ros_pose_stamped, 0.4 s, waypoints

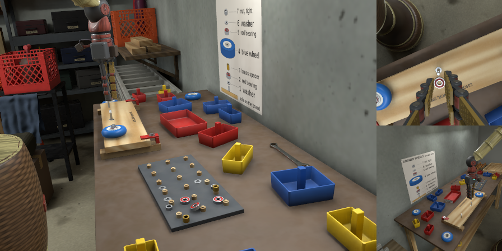R 460 245 131, -1 0 -100, 48 88 -1, 20. Base. Camera 274 -959 387, 35 88 -31, 92 -39 -7
pose: {position: {x: 0.4599, y: 0.2447, z: 0.1314}, orientation: {x: -0.250, y: -0.968, z: 0.003, w: 0.002}}
gripper: {position: 0.0199}
base: {forward: 0.0000, left: 0.0000, turn_left: 0.000}

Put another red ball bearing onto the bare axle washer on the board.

pose: {position: {x: 0.4544, y: 0.2451, z: 0.1107}, orientation: {x: -0.250, y: -0.968, z: 0.003, w: 0.002}}
gripper: {position: 0.0134}
